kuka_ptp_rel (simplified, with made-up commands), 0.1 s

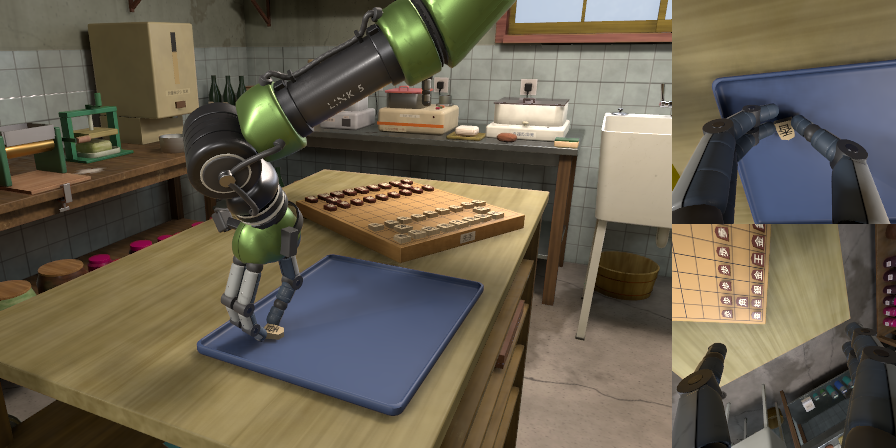R joints -1 55 31 5 -110 7, 745 -199 250, 26 0 -96, 96 -11 26, 126, tips 0 -75 146, 12 74 147, -12 74 147. L joints 37 36 25 32 -85 39, 526 481 22, 9 3 -100, -4 -100 -3, 15, tips 0 17 145, 12 -14 146, -12 -16 147. Torso joints 805. Base. Camera 81 911 349, 58 -75 -31, -79 -61 -1

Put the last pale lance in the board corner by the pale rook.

R: PTP_REL {A1 0.01, A2 -0.13, A3 0.29, A4 0.01, A5 -0.14, A6 0.00}
L: PTP_REL {A1 -0.30, A2 -4.11, A3 8.30, A4 -0.02, A5 -2.36, A6 0.09}
L: GRIP(0.0)
L: SET_thumb({thumb_x 0.0, thumb_y 1.0, thumb_z 0.9})
